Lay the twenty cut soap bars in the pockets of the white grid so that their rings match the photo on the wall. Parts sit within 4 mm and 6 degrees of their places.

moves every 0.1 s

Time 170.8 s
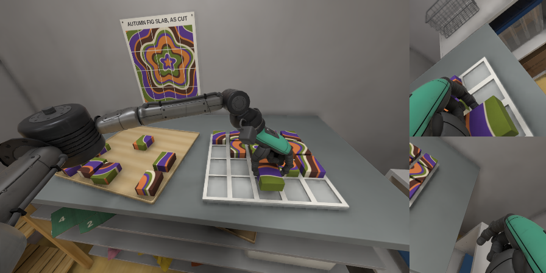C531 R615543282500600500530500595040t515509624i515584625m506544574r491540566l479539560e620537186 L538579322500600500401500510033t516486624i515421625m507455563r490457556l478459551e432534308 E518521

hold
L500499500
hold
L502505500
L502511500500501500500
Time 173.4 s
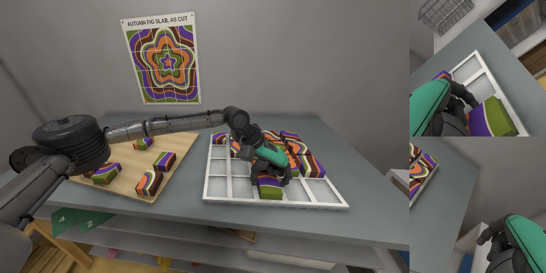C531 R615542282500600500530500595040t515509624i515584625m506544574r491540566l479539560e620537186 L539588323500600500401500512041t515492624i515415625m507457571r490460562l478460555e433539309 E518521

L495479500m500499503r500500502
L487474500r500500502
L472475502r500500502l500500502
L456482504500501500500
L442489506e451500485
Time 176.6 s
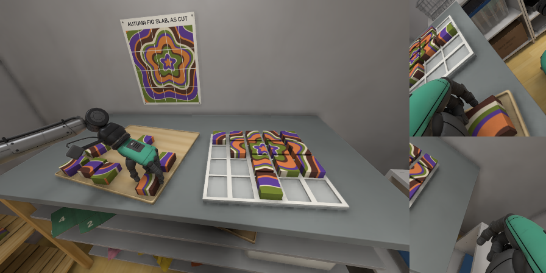C531 R615543282500600500530500595040t515509624i515584625m506544574r491540566l479539560e620537186 L449590332500600500401500515043t515493624i515413625m507456574r490460566l479461560e378541270 E518521

hold
Lt500495500i500505500
Lt500496500i500505500
Lt500497500i500505500
Lt500501500i501500500
Lt501496500i501505500l500500499
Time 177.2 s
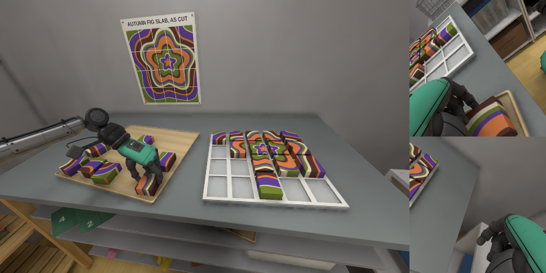C531 R615543282500600500530500595040t515509624i515584625m506544574r491540566l479539560e620537186 L449590332500600500401500515036t515488624i515419625m507456574r490460566l479461560e378541270 E518521

Lt501490499i501510499m500500497r500500497l501500497
Lt501485498i501515498
Lm500500497r500500497l501499497
L500495500t501484498i501515498m500500497r500500497l501500497
L500488499m500500497r500500497
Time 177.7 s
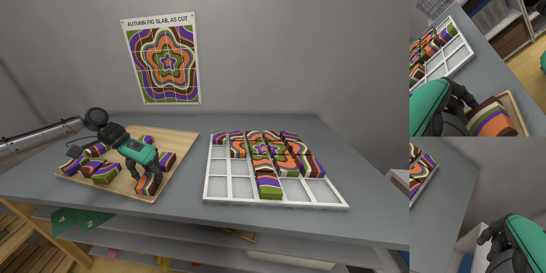C531 R615543282500600500530500595040t515509624i515584625m506544574r491540566l479539560e620537186 L449589332500600500401500515033t515486624i515421625m507456569r490460562l479461555e378541270 E518521

L501478500500499500500m500500497r500500497l500500498
L502469500500497500500m500500497r500500497l500500498
L508467501500490500500
L517471503500479500500m500500497r500499498l500499498
L525480505500469500500
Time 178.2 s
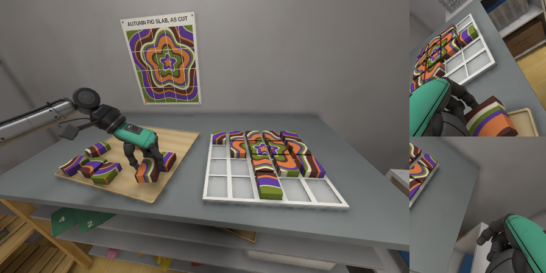C531 R615543282500600500530500595040t515509624i515584625m506544574r491540566l479539560e620537186 L453575332500600500400499495033t515486624i515421625m507456565r491460558l479460552e378539270 E518521

L530489505500463500500
L533495506501460500500m500499498r499499499l500499499
L534498506501459500500
L534499506501458500500e509496518
L533500506501458500500r500499499l500499499
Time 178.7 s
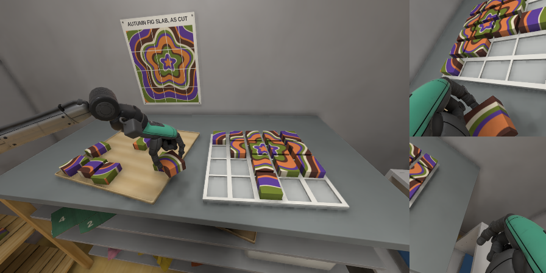C531 R615542282500600500530500595040t515509624i515584625m506544574r491540566l479539560e620537186 L470573335499600499427499432034t515486624i515421625m507455563r490459557l478459551e380538273 E518521

L533499506501458500500
L533500506501458499500
L534499507501458500500e540491544
L534499507501458500500e549489545
L534499507501458500500e557489543
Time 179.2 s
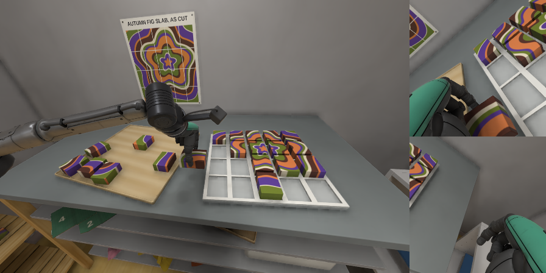C531 R615542282500600500530500595040t515509624i515584625m506544574r491540566l479539560e620537186 L485573338500600499484499401034t515486624i515421625m507455563r490458556l478458551e397534293 E518521

L533500506501458500500e563491538
L533500506500458501500e568489532
L534499506500458501500e570479523
L534500505500459501500e570469513
L533499505500459500500e570463503
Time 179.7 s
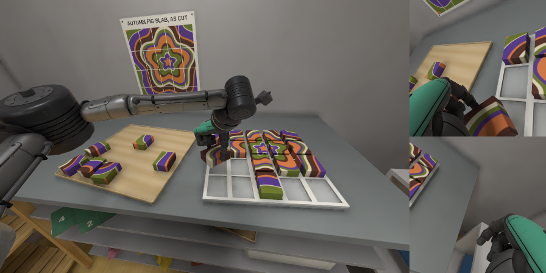C531 R615542282500600500530500595040t515509624i515584625m506544574r491540566l479539560e620536186 L503573341500600499560500420034t515486624i515421625m507455563r490458556l478458551e430525307 E518521

L532499506500459500500e571468496
Re501499500 L532499506501459500500e572475489
L530502506501461500500e568491488
L528504506501465500500e560507488
L522509504500472500500e547519491
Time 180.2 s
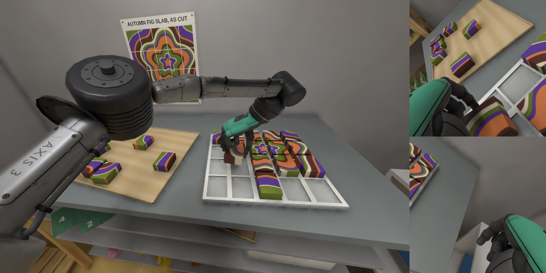C531 R615543282500600500530500595040t515509624i515584625m506544574r491540566l479539560e620537186 L519575344499600500597500474034t515486624i515421625m507455563r490458556l478458551e464518303 E518521

L516513503500480500500e534520492
L509511502500488499500
L504505502501495499500
hold
hold
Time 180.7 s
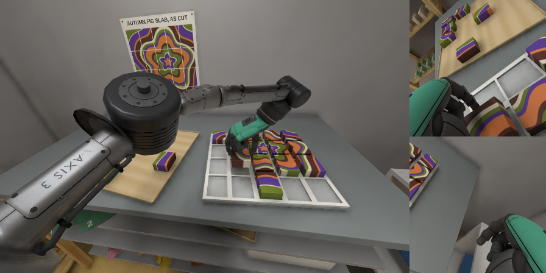C531 R615542282500600500530500595040t515509624i515584625m506544574r491540566l479539560e620536186 L522578345500600500599500489034t515486624i515421625m507455563r490458556l478458551e475523300 E518521

hold
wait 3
L499500501
hold
hold
hold
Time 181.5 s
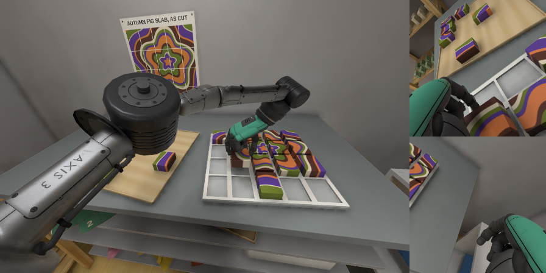C531 R615542282500600500530500595040t515509624i515584625m506544574r491540566l479539560e620537186 L522579345500600500599500489034t515486624i515421625m507455563r490458556l478458551e474523300 E518521

L500504499
L500510499
L500515499500501500500e499512504
L500515500e498517505
L500514500e499513503
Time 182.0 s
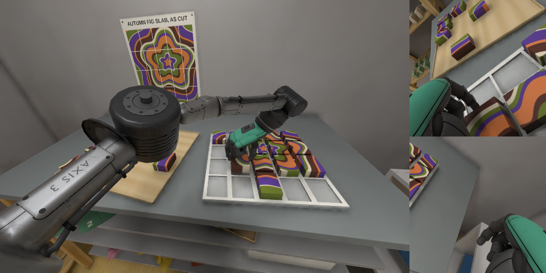C531 R615542282500600500530500595040t515509624i515584625m506544574r491540566l479539560e620537186 L522585345500600500599500488034t515486624i515421625m507455563r490458556l478458551e474528302 E518521

L500511500
L500507499
L500505499
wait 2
L500501500t500489499i501511499r500499500
Lt500496500i500504500
Lt500501500i500499500r500501500
Lt500501500i500499500r500501500
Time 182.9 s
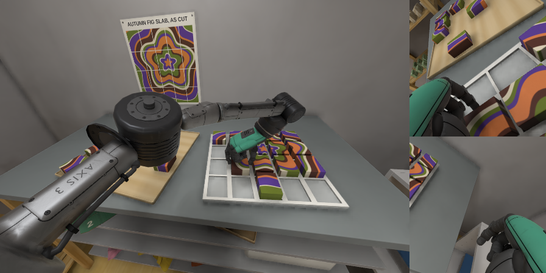C531 R615543282500600500530500595040t515509624i515584625m506544574r491540566l479539560e620537186 L522588345500600500599500488035t515487624i515420625m507455563r490458556l478458551e474530302 E518521

Lt500502500i500498500
Lt500502500i500498500
Lt500502500
Lt500502500
L500498500
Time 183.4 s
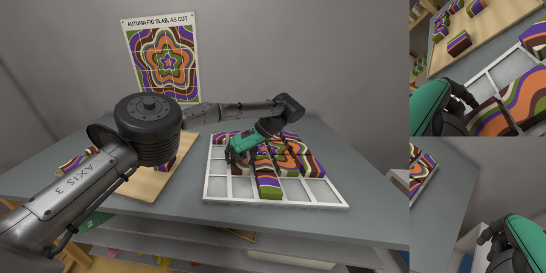C531 R615543282500600500530500595040t515509624i515584625m506544574r491540566l479539560e620537186 L522588345500600500599500488039t515490624i515417625m507455563r490458556l478458551e474530302 E518521

L500491500t500501500
L498483500
L491476502m500501505r500502502l500501501e491483501
L480475505500502500500t500499500m500502507r500501506l501502505e479476503
L464479509500503500500m500501509r500501505l500502504e466471506
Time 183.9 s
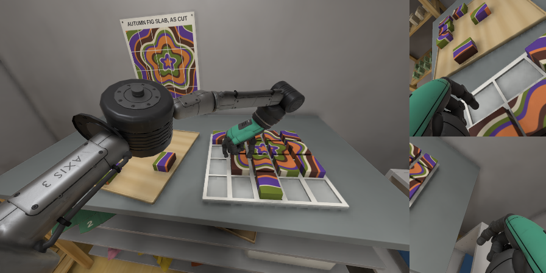C531 R615543282500600500530500595040t515509624i515584625m506544574r491540566l479539560e620537186 L519580346500600501599500487039t515490624i515417625m507456567r490460558l478459552e470524303 E518521

L449486512499504500500l501501506e452472507
Re500500501 L437493514499504500500m499500504r500500502e444473504
L431497516499505500500r500500502l501500504e439479501
L430499516500506500500m500500502r500500502l500500502e440485498
L430500516500506500500r500500502
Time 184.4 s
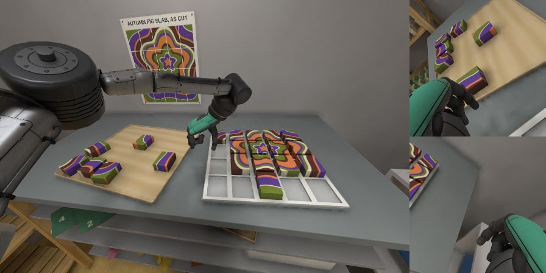C531 R615542282500600500530500595040t515509624i515584625m506544574r491540566l479539560e620537186 L488576354501600500598499479038t515490624i515417625m506457574r490460563l479461559e442512304 E518521

L430500516500505500500r500500502
L429500517500505501500r500500502
L429500517500505501500
L429499517500505500500
L429500517500505500500
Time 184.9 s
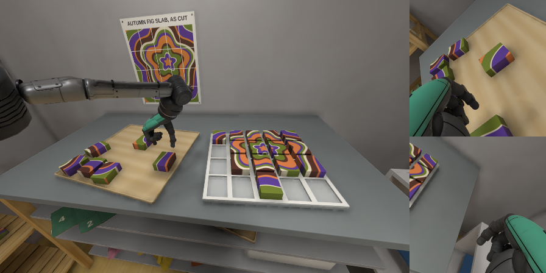C531 R615542282500600500530500595040t515509624i515584625m506544574r491540566l479539560e620537186 L452576362501600500595499470038t515490624i515417625m506457574r490460566l479461559e413514298 E518521

L430500517500506501500
L430500517500506501500
L430499517501506500500
L429500517501505500500e469521481
L429500517501505501500e474523483
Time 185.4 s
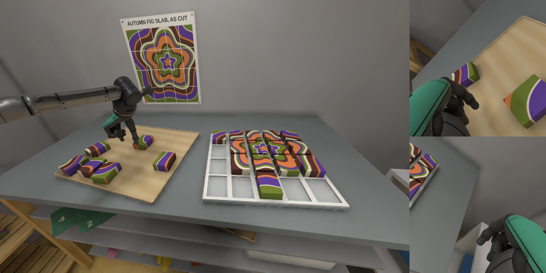C531 R615542282500600500530500595040t515509624i515584625m506544574r491540566l479539560e620537186 L416576371501600500592499460038t515490624i515417625m506457574r490460566l479461559e394522288 E518521

L429501517500505501500e481518486
L431502517500505501500e487512489
L437504516501505500500e491508492
L446508514501504500500
L461511510501503500500
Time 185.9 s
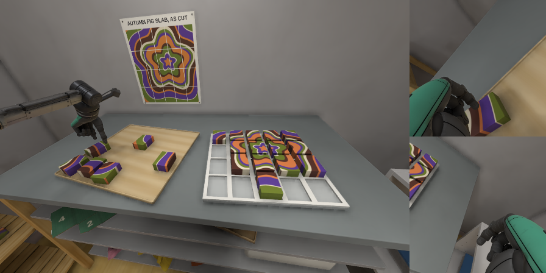C531 R615542282500600500530500595040t515509624i515584625m506544574r491540566l479539560e620537186 L383578379501600499588499452038t515490624i515417625m506457574r490460566l479461559e388529282 E518521

L474512507501502501500
L488508504
hold
hold
hold
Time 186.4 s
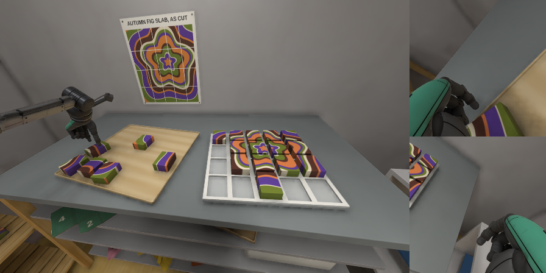C531 R615542282500600500530500595040t515509624i515584625m506544574r491540566l479539560e620537186 L376582381500600500587500450038t515490624i515417625m506457574r490460566l479461559e387530283 E518521

L500499500
hold
L500503500500499500500t500504500i500496500
L500509499500498500500
L500513498500498500500
L500514498
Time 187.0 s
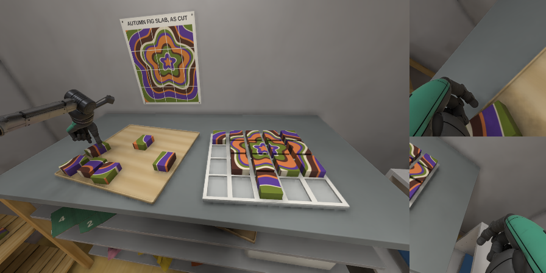C531 R615542282500600500530500595040t515509624i515584625m506544574r491540566l479539560e620537186 L376584381500600500588500452043t515493624i515413625m506457574r490460566l479461559e387531283 E518521

L500513499
L500510500
L500506500
hold
hold
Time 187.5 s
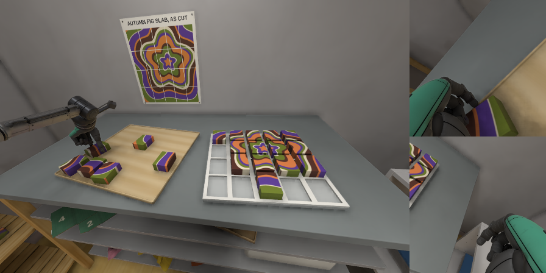C531 R615542282500600500530500595040t515509624i515584625m506544574r491540566l479539560e620537186 L376589381500600500588500452043t515493624i515413625m506457574r490460566l479461559e387532283 E518521

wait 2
Lt500497500i500503500
Lt500495500i500505500
Lt500495500i500505500
Lt500496500i500505500
Lt500496500i500505500
hold
Lt500498500
Lt501492499i501508499m500500498r500500498l500500499
Lt501487499i501513499m500500497r500500497l500500497
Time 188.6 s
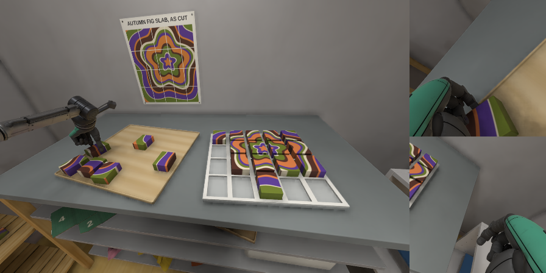C531 R615542282500600500530500595040t515509624i515584625m506544574r491540566l479539560e620537186 L376589381500600500588500452034t515488624i515420625m506457574r490460565l479461559e387532283 E518521

Lt501486498i502514498m500500497l501500497
L500498500t501485498i502516498m500500497r500500497
L500493500t501484498m500500497r500500497l501499498
L500485500m500500497l500500498
L502475500500501500500m500500497r500500497l500500498
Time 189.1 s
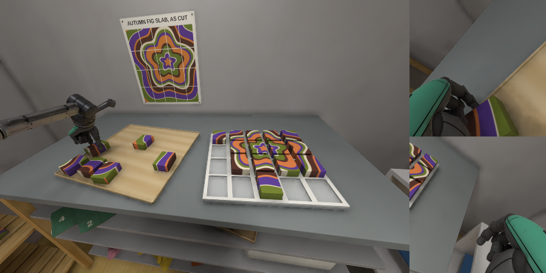C531 R615542282500600500530500595040t515509624i515584625m506544574r491540566l479539560e620537186 L376587381500600500588500452033t515487624i516421625m507457569r490460561l479460555e387532283 E518521

L507468498500503500500m500500497l500500498
L522468493500509500500i501515498m500500497r500499497l500499498
L538474487500516500500
L551484482500523500500m500500497l500499498
L559492480500526500500m500499498r499499499
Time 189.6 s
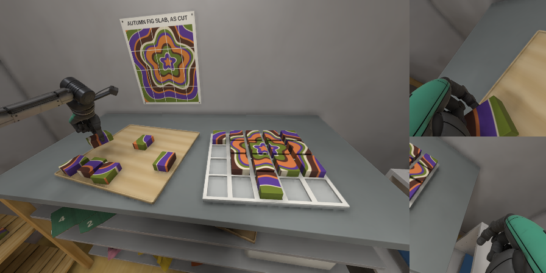C531 R615542282500600500530500595040t515509624i515584625m506544574r491540566l479539560e620536186 L387574377499600500579501439033t515487624i516421625m507457565r491459558l479459552e383531277 E518521

L564497478500528499500
L566498478499529499500e494503490
L566499478499529499500m500499499r500499499l500499499e497501494
L566499478500529499500e500499497
L565501478500529499500e502499501
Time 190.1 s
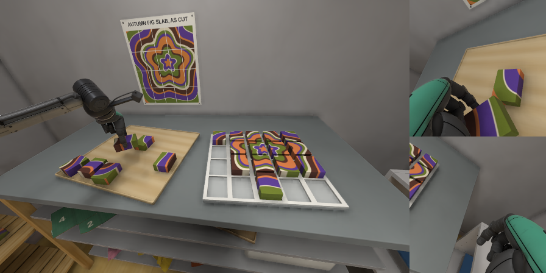C531 R615543282500600500530500595040t515509624i515584625m506544574r491540566l479539560e620537186 L422573366499600500537501407034t515487624i515421625m507455563r490458556l478458551e380534273 E518521

L565500478500529499500e503496503
L566500478499529499500e506493508
L566500478499529499500e509490512
L566500478499529499500
L566499478500529499500
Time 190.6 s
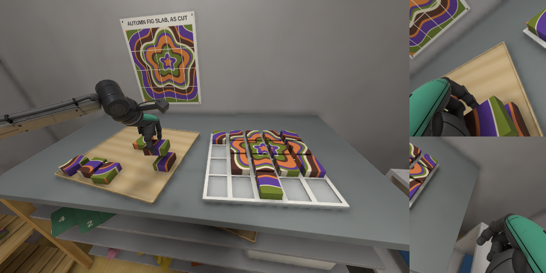C531 R615542282500600500530500595040t515509624i515584625m506544574r491540566l479539560e620537186 L455573355499600500487500401034t515487624i515421625m507455563r490458556l478458550e383529277 E518521

L566500478500529499500
L566500478500529499500e521485521
L565500478499529499500e525485523
L565500478499529499500e529485524
L566500478499529499500e533486525
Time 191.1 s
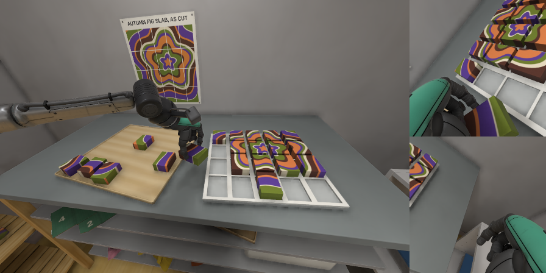C531 R615542282500600500530500595040t515509624i515584625m506544574r491540566l479539560e620537186 L487573343499600500441500419034t515487624i515421625m507455563r490458556l478458550e395522288 E518521

L566500479500529499500
L566500479500528499500
L566500478500528499500
L566499478499529499500e548499523
L565500479499529499500e552501521
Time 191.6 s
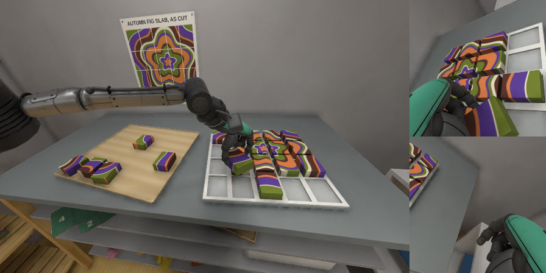C531 R615542282500600500530500595040t515509624i515584625m506544574r491540566l479539560e620537186 L520573332499600500410499457034t515487624i515421625m507455563r490458556l478458550e416519301 E518521

L565501479500529499500e556505518
L564503479500528499500
L558505481500525499500t502485499r500499500
L549509484499521499500
L536512488499515499500
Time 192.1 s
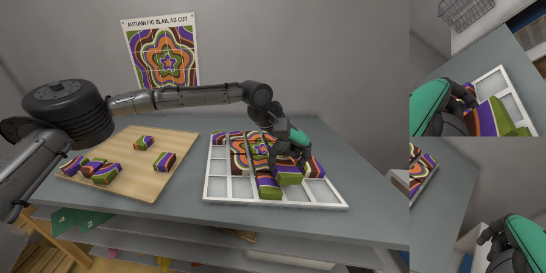C531 R615543282500600500530500595040t515509624i515584625m506544574r491540566l479539560e620537186 L550575323499600500400499501034t516487625i515421625m507455563r490457556l478458550e443525308 E518521

L524512492500510499500
L512507496500505499500
Lt501486498i501514498
L500500500500500499500
L499500500
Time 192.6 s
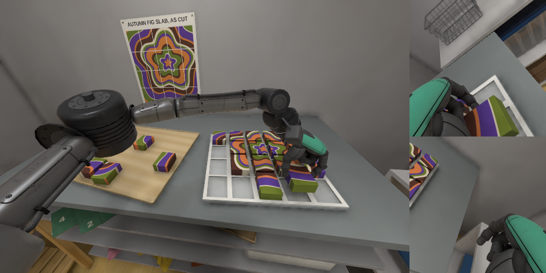C531 R615543282500600500530500595040t515509624i515584625m506544574r491540566l479539560e620537186 L557579321500600500401500511034t516487625i515421625m507455563r490457556l478458550e450529308 E518521

L499501500
L500505500e501499500
L501511501500501500500e502501500
L502515501e503506501
L501517501e502508501
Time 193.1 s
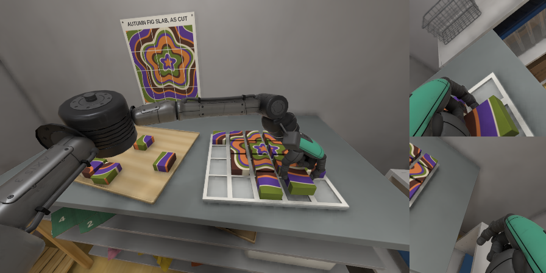C531 R615542282500600500530500595040t515509624i515584625m506544574r491540566l479539560e620537186 L557582321500600500401500512034t516487625i515421625m507455563r490457556l478458550e451530308 E518521

L500515500
L499511499500500500500
L499509499
L500506499
L500503500t500487498
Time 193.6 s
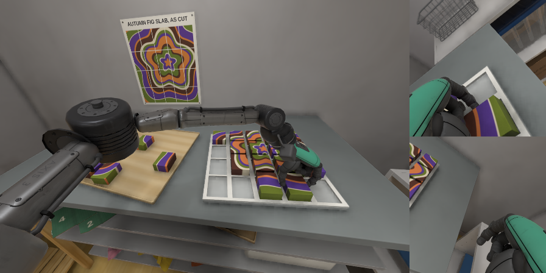C531 R615542282500600500530500595040t515509624i515584625m506544574r491540566l479539560e620537186 L557589321500600500401500512034t516487625i515421625m507455563r490457556l478458550e451533309 E518521

hold
hold
Lt500493500i500507500
Lt501500500i500499500
Lt500501500
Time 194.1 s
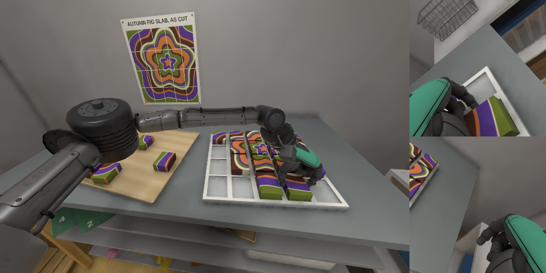C531 R615542282500600500530500595040t515509624i515584625m506544574r491540566l479539560e620537186 L557589321500600500401500512035t516488624i515421626m507455563r490457556l478458550e451533309 E518521

Lt500501500i500498500
Lt500502500i500498500
Lt500502500i500498500
Lt500502500
hold
L500495500t500502500
L500487500
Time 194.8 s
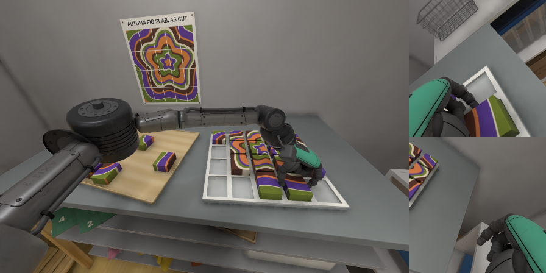C531 R615542282500600500530500595040t515509624i515584625m506544574r491540566l479539560e620537186 L557589321500600500401500512039t516490624i515417625m507455563r490457556l478458550e451533309 E518521

L495479501t500501500m500500501r500500501l500501501
L486474502t499499500m500501505r500503503l500502504
L472475504m500502507r500502506l501502506
L456481507m500502508r500500505l500501504e459491499
L441489509m500500506r500500503e446496496
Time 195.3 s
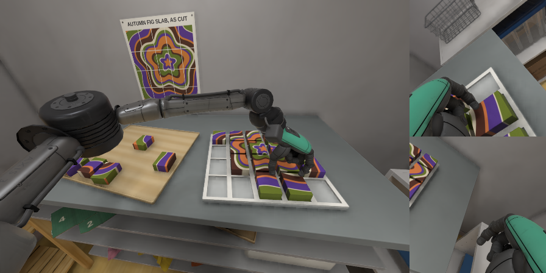C531 R615542282500600500530500595040t515509624i515584625m506544574r491540566l479539560e620537186 L547578323500600500401500512038t515490624i515417625m507457569r490459561l478460556e440528309 E518521

L432495511500501500500m500500504r500500502l500500502e440502492
L428498511r500500502e439506487
L426501511m500500502r500500502e441507482
L426501511499501501500r500500502l500500502e443508477
L426501511e447509473
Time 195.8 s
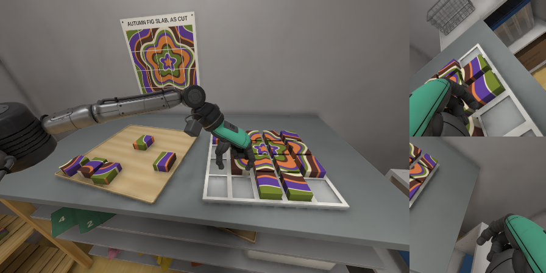C531 R615542282500600500530500595040t515509624i515584625m506544574r491540566l479539560e620537186 L511576328501600501401500513038t515490624i515417625m506457574r490459564l478460558e410531301 E518521

L427500511r500501502e453509471
L427500511l501501501e458509469
L426501511499501501500e462510468
L426500511e467508468
L426500512e472507468
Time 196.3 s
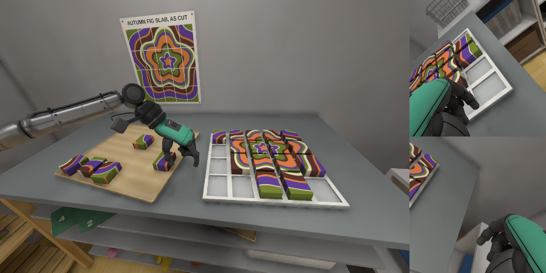C531 R615542282500600500530500595040t515509624i515584625m506544574r491540566l479539560e620536186 L474576334500600500401500514038t515490624i515417625m506457575r490460566l479461560e388535284 E518521

L427499512500501500500
L426500511
L426502511500501501500
L427501513500501501500
L427502513499501501500
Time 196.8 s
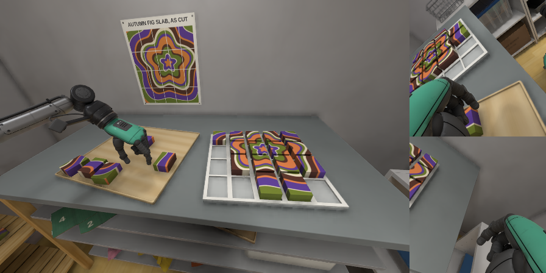C531 R615543282500600500530500595040t515509624i515584625m506544574r491540566l479539560e620537186 L437577340501600501401501515038t515490624i515417625m506457575r490460566l479461560e379538272 E518521

L431503511499501501500
L438506509
L451510508500501501500
L465513506
L480512504
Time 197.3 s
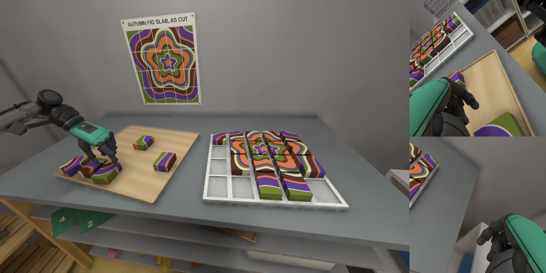C531 R615543282500600500530500595040t515509624i515584625m506544574r491540566l479539560e620537186 L409581345501600500401501516038t515490624i515417625m506457575r490460566l479461560e378539270 E518521

L491506502
hold
L500500500
hold
L500503500t500502500i500497500
L500509499
